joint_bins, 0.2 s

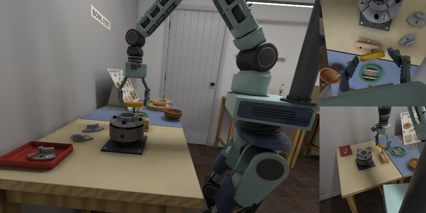R joints -27 36 -19 102 16 45 48, 514 111 122, -1 0 -100, 74 67 -1, 104. Torso joints 432. Base. Camera 201 704 268, 29 -93 -22, -95 -31 8

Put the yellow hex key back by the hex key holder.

128 128 128 128 128 128 128 192 128 128 128 128
